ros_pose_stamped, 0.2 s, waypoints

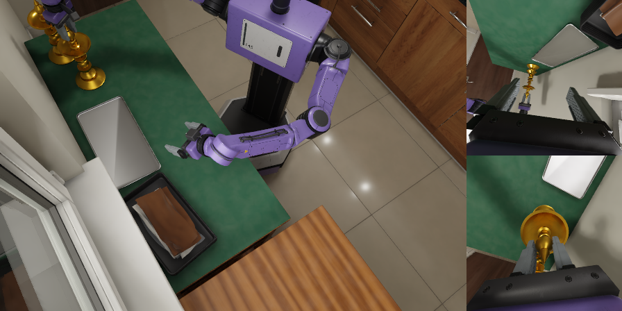R 470 -625 275, 0 0 -100, 100 9 0, 34. L 610 -63 259, -8 -81 -58, 100 -9 -1, 93. Base. Camera 1030 296 1335, -38 -15 -91, -49 87 7
right_pose: {position: {x: 0.4703, y: -0.6254, z: 0.2750}, orientation: {x: 0.674, y: 0.738, z: 0.001, w: 0.001}}
right_gripper: {position: 0.0337}
left_pose: {position: {x: 0.6101, y: -0.0628, z: 0.2588}, orientation: {x: 0.655, y: 0.600, z: -0.341, w: 0.308}}
left_gripper: {position: 0.0933}
base: {forward: 0.0000, left: 0.0000, turn_left: 0.000}

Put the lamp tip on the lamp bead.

right_pose: {position: {x: 0.4703, y: -0.6254, z: 0.2770}, orientation: {x: 0.674, y: 0.738, z: 0.004, w: -0.002}}
right_gripper: {position: 0.0233}
left_pose: {position: {x: 0.6101, y: -0.0630, z: 0.2588}, orientation: {x: 0.654, y: 0.602, z: -0.339, w: 0.309}}
base: {forward: 0.0000, left: 0.0000, turn_left: 0.001}
